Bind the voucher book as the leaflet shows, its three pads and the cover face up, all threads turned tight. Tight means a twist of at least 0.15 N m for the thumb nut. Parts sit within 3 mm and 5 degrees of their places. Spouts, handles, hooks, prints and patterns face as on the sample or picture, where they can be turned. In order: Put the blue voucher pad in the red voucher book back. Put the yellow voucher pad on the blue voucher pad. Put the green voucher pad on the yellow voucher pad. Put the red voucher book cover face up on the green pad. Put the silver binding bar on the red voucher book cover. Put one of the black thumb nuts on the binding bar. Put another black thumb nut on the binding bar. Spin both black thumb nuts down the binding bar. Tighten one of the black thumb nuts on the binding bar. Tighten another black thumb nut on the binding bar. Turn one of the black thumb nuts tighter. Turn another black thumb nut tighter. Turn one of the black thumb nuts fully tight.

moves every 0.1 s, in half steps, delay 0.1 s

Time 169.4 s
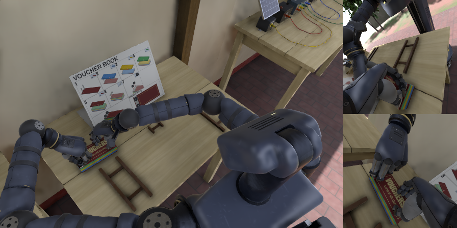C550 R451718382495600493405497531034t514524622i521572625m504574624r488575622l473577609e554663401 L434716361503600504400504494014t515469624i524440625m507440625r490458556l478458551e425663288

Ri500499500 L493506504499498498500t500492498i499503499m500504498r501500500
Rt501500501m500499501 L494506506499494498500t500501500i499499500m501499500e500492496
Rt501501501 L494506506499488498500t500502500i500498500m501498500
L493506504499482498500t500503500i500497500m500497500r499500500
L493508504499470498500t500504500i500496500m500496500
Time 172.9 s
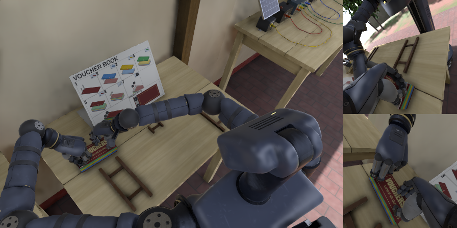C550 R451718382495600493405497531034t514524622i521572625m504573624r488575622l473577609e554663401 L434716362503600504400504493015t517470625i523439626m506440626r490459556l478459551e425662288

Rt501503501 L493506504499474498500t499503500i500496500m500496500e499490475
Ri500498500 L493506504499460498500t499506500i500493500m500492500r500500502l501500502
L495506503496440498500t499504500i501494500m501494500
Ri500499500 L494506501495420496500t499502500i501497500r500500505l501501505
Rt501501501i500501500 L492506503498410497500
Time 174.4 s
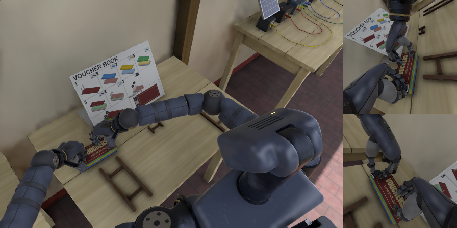C550 R451718382495600493405497531033t514524622i521571625m504574624r488575622l473577609e554663401 L434716362503600504480504402016t513471625i524441626m506439626r490460565l479461559e428656260

L493506504500554500500t505468487i497514494m499515493r500500497l501499497
Ri500501500 L494504506501572502500r500500497l501499498e489508542
L496504505504580502500i497516494m500515493l500500498e488508552
L496504505504582502500t502469487r499500497l500500498
Ri500499500 L496504505503582501500t501470488i497515494m500513494l500500498
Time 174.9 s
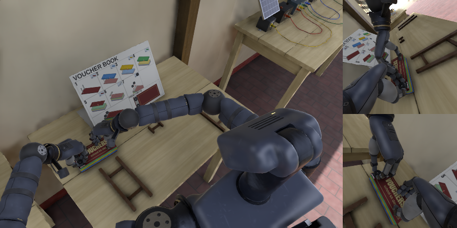C550 R451718382495600493405497531034t514524622i521572625m504573624r488575622l473577609e554663401 L433716362503600504429505429013t516469624i524440625m505441625r491460561l479460555e426659271

Rt501502501 L496504505501582502500t501467486i497516494m500514493r500499497l500499498
L496504505502582503500t502465484i496517493m500515492l500499498
L496504505502572503500t501465484i497518493r500499498l500499498
Rt501501501 L495504503500542500500l500499498
Lr499499499
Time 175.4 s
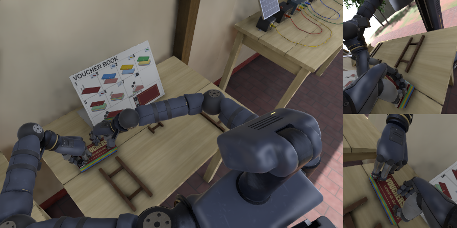C550 R451718382495600493405497531033t514524622i521571625m504573624r488575622l473577609e554663401 L434716362503600504401504488014t517469624i523440625m507441625r490459557l478459552e425662286

Ri500501500
Rt501500501
Lt499476491i497511496m499510495
L495504503500498500500t499494498i499503499m500502499
Rt501502501i500499500 L495504503500494500500t500501500i500499500m500499500
Rt501503501 L495504503498488501500t500502500i500498500m500498500e499490487
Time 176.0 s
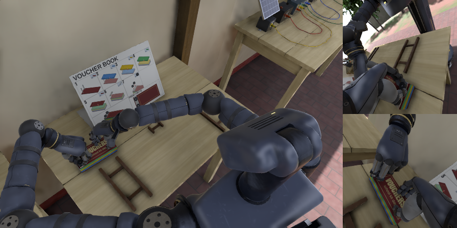C550 R451718382494600493405497531034t514523622i521572625m504573624r488575622l473577609e554663401 L434716362504600504400504493016t517470624i524439626m507440625r490458557l478458551e425662288

L494504501498478501500t500503500i500497500m500496500
L494506501499466498500t500504500i500494500m500494500r500501501l500500501
Rt501502501 L495506503498450497500t499505500i500493500m500492500r500500502l500502504
Rt501501501 L493506504496428498500t498503500m499495500r500501506l500501503
Rt501500501i500501500 L493506504496414498500t498501500i499498500r500500505l501502505
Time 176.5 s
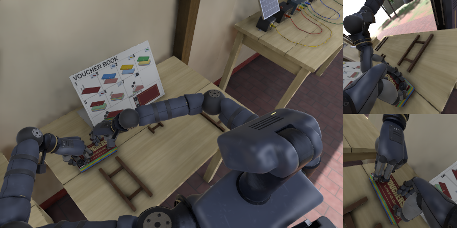C550 R451718382494600493405497531033t514524622i521571625m504574624r488575622l473577609e554663401 L434716362503600503412504453030t516477625i525432626m507431625r490459559l478460554e425660277

L494506501498408497500t499499500r500501503l501500503
Rt501499502 L494506501498410497500t500493500i499506500m500505500r500501505l501501505
Rt501500501 L495504503498416497500t500493500
Rt501501501i500499500 L496506505497424495500t500494500i500506500m500505500
L496506505500448496500t500495500i500506500m500505500
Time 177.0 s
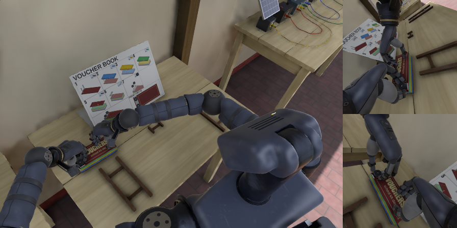C550 R451718382494600493405497531034t514524622i521572625m504574624r488575622l473577609e554663401 L434716361503600503473504404020t515471625i523437626m506436625r490460566l479461560e428656260

L496504505501478497500t500500499i500506500m500505500
Lt501497499i500502499m500501499
Ri500501500 L493506504t503483495i499507497m499507497r500500498l500500498
Rt501500501 L493506504500508500500t504469489i498512495m499512494r500500497
L495504503500520500500t504472490m499511495l501500497
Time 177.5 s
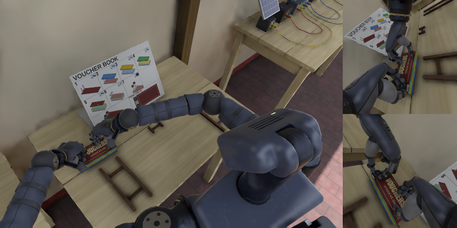C550 R451718382494600493405497531033t514524622i521571625m504574624r488575622l473577609e554663401 L434716362503600504482504402016t514470624i524440625m506438625r490460565l479461559e429656259

L494504506500542500500m500511495r500500497
Rt501502501i500499500 L494506506501566502500t504473489i497513495m500512494r500500497l501499497e489502535
Rt501503501 L496506505501578502500t503472488i497514494m500512494e488510552
L496504505501582502500t501469487i497517494m500513494r500500497l500500498
L498504504503582501500t499467485i497519493m500514494r500499497l500500498
